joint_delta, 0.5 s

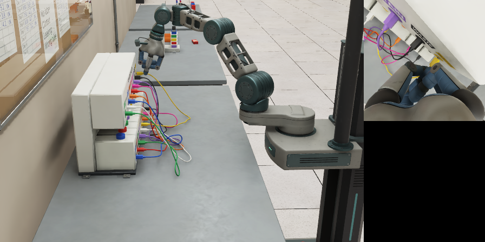R joints 9 38 36 54 -46 73 92, 647 -314 220, 30 -1 -95, -4 -100 0, 0, tips 0 8 149, -23 0 93, 0 23 157, 16 0 121. Torso joints 576. Base. Camera 564 1699 789, -3 -93 -37, -100 4 -1

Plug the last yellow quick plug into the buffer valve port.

R522454512480506502514500t500508494i499500505m500484492r508500484 B500500500
